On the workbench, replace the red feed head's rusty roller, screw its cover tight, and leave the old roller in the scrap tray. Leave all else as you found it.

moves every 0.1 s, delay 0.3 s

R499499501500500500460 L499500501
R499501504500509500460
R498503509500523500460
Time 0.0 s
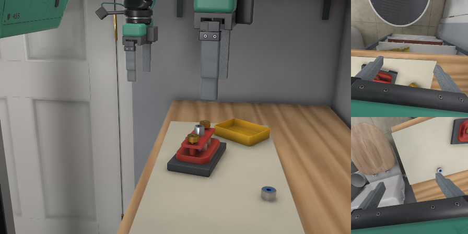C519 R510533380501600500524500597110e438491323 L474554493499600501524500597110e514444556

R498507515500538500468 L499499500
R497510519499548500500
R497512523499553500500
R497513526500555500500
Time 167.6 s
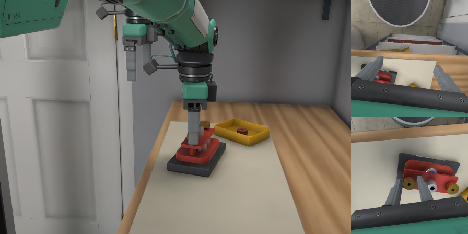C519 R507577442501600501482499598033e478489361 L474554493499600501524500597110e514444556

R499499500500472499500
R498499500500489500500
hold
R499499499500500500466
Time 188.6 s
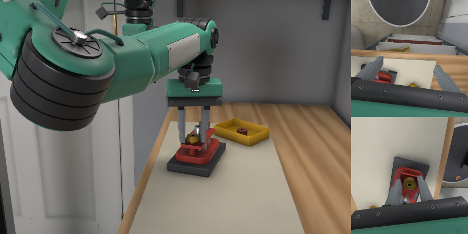C519 R507578442501600500402501481033e463524360 L474554493499600501524500597110e514444556

R499499500500444499500
R499499500500443500500
R499499500500443500500
R499499500500444500500
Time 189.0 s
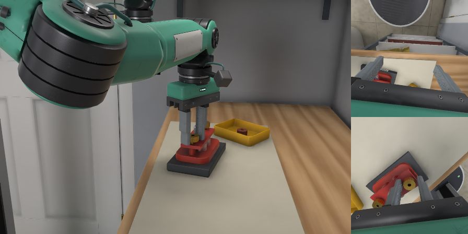C519 R507578442501600501441501419033e467517358 L474554493499600501524500597110e514444556

R499499500500444500500e508481499
R498499500500444500500
R499498500500444500500
R499499500500444500500
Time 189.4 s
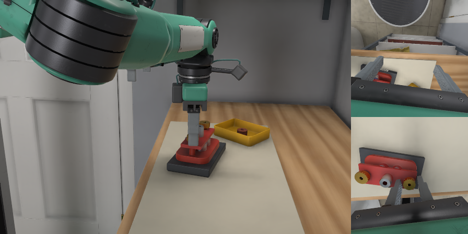C519 R507578442500600500518500402033e470510358 L474554493499600501524500597110e514444556

R499499499500444500500
R499499499500443500500
R499499500500443500500
R499499500500443500500
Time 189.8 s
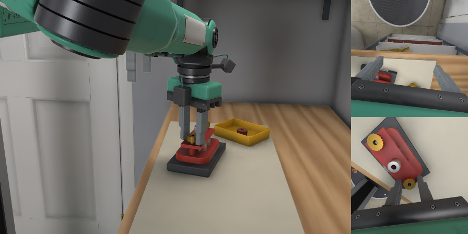C519 R507578442501600500583500444033e472503358 L474554493499600501524500597110e514444556

R499499500500444500500e506485502
R499499500500444500500
R499499500500444500500
R499499500500443500500
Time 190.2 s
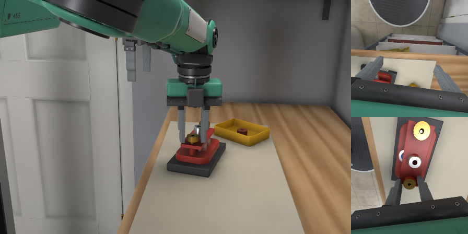C519 R507578442501600500597499523033e475497359 L474554493499600501524500597110e514444556

R499499500500443500500
R499499500500444500500
R499499499500444500500
R499499500500444500500e504487503
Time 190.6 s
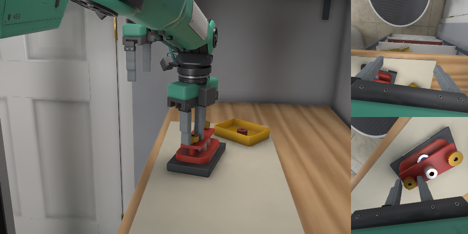C519 R507578442501600501551499586033e477492360 L474554493499600501524500597110e514444556

R499499500500444500500
R499499500500445500500
R499500499499449500500
R499499500500461499500
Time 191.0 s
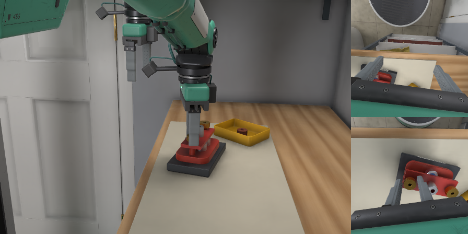C519 R507578442501600501473499596033e478487361 L474554493499600501524500597110e514444556

R499499500500480500500
hold
hold
R499499500500501499466
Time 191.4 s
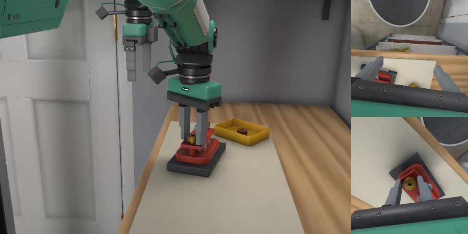C519 R507578442501600501427500569033e479485362 L474554493499600501524500597110e514444556

hold
R499499500500500500500
hold
hold
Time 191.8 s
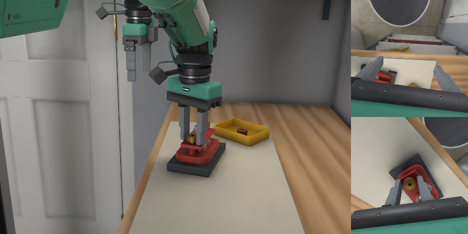C519 R507578442501600501427500569022e479485362 L474554493499600501524500597110e514444556

hold
R499499499500517500500
R499499499500536500500
R499499499500548500500
R499499499500554500500e498509499
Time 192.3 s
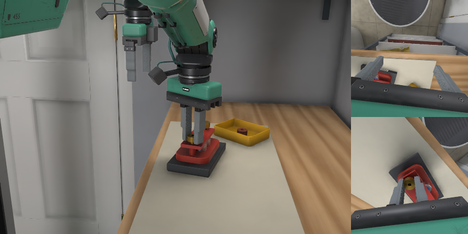C519 R507578442501600501433500574021e479485362 L474554493499600501524500597110e514444556

R499499499501556500500
R499499499501557500500
R499499499501557500500
R499499499501557500500
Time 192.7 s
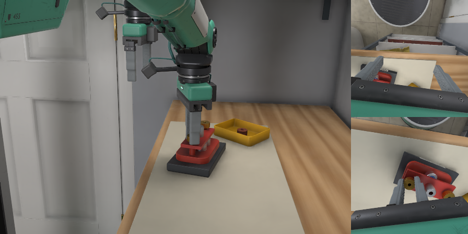C519 R507578442501600500500500600021e478489361 L474554493499600501524500597110e514444556

R499499499501557500500
R499499499501557500500e496511498
R499499499501557500500
R499499499501557500500
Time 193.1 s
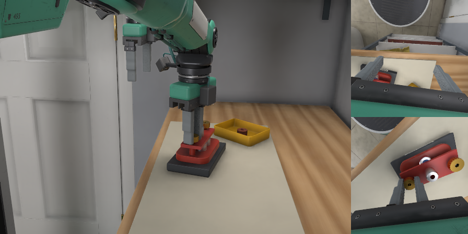C519 R507578442501600500573500568021e476494359 L474554493499600501524500597110e514444556

R499499499501557499500
R499499499501557499500
R499499499501557499500
R499499499501557499500
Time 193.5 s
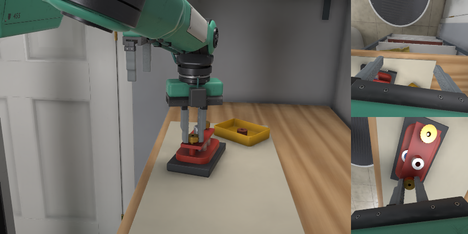C519 R507578442500600500600500493021e474499359 L474554493499600501524500597110e514444556

R499499499501557499500e494513498
R499499499500557499500
R499499499500557499500
R499499499500557499500
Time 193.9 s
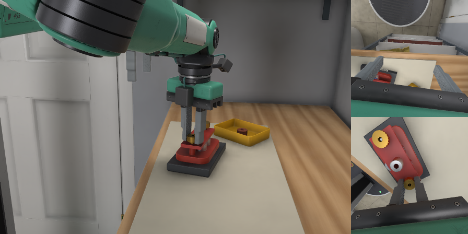C519 R507578442500600500564500423021e472505358 L474554493499600501524500597110e514444556

R499500499500557499500
R499500499500557499500
R499500499500557499500
R499501499500555499500
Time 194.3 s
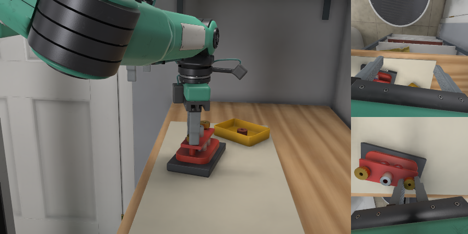C519 R507578442500600501488501401021e469512358 L474554493499600501524500597110e514444556

R499501499500551499500e494514503
R499502499500546500500
R499502499500537500500
R499502499500528500500
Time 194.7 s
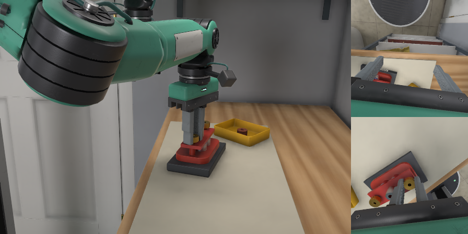C519 R507578442500600501422501438021e465519359 L474554493499600501524500597110e514444556

R499502499500517500500
hold
hold
hold
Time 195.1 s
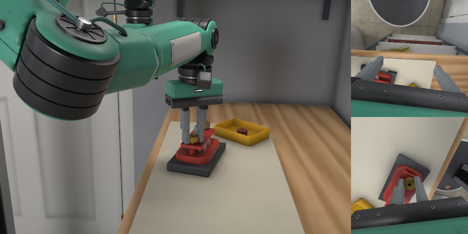C519 R507578442501600501404501473021e464522359 L474554493499600501524500597110e514444556

R499502499500502500520
hold
R499502500
hold
hold
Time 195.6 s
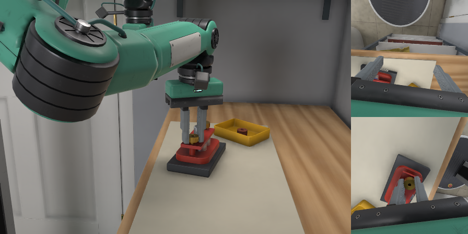C519 R507578442500600501403501475036e463523359 L474554493499600501524500597110e514444556

hold
hold
hold
hold
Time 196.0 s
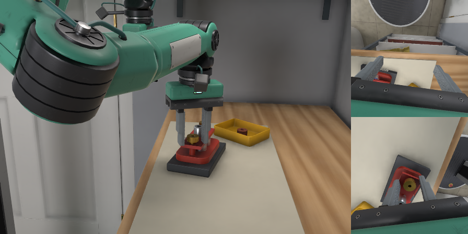C519 R507579442501600501403501475041e463523359 L474554493499600501524500597110e514444556

hold
R499496501
R499492500
R499489500
R499488499500499500540
R499482498500495500540
R499474494499491500540
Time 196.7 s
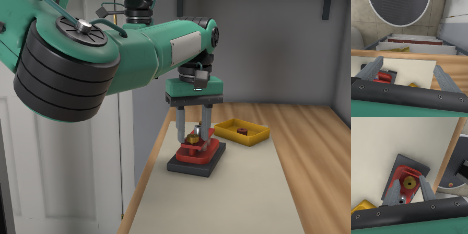C519 R507576442501600501403501475041e464522359 L474554493499600501524500597110e514444556

R500468484500488499540
R501467473500488500527
R502470463500488500500
R503476458500488500500
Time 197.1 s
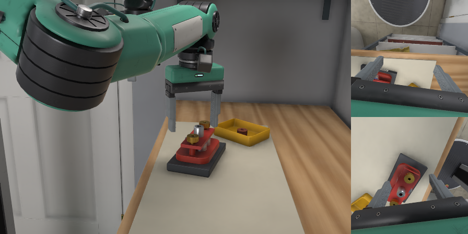C519 R507567439501600501406501465104e465517356 L474554493499600501524500597110e514444556

R502483460500488500500
R502489465500488500500
R501493473500488500500
R501496481499489500500
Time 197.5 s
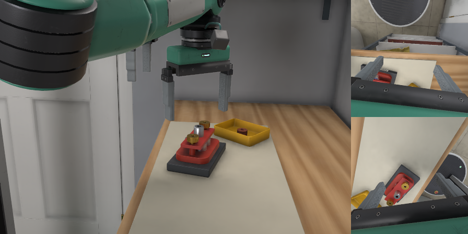C519 R508557423501600501414502449110e459509344 L474554493499600501524500597110e514444556

R500498491499493500500
hold
hold
hold
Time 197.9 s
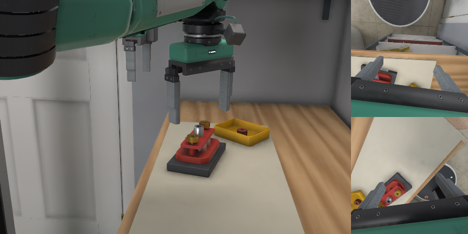C519 R508555414501600500423501437110e455505339 L474554493499600501524500597110e514444556

R499499500
hold
hold
hold
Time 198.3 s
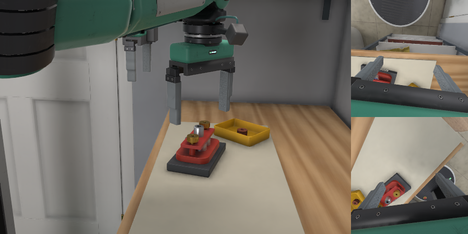C519 R508555414501600500423501437110e455505339 L474554493499600501524500597110e514444556

hold
hold
hold
hold
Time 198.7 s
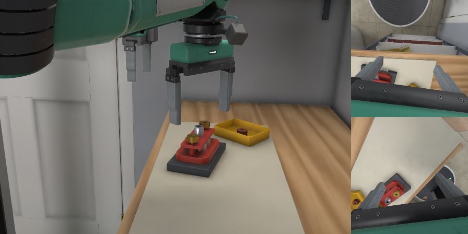C519 R508555414501600500423501437110e455505339 L474554493499600501524500597110e514444556

done
